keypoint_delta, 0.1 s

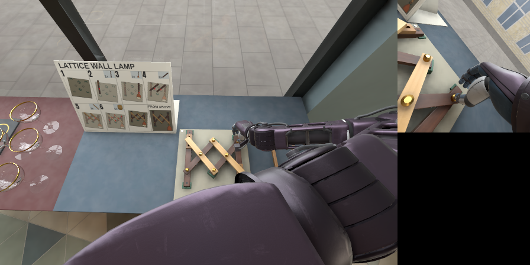R 159 596 288, 0 100 0, -24 0 97, 21, tips 13 23 104, 20 57 105, 5 56 105, -8 34 55, -18 33 50. Base. Head -22 63. Camera 658, 0 89 46, 100 0 0

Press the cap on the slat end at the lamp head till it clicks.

R501501500501500496499500505t499499501i500500500m500500499r500500500l500500499 B500500500
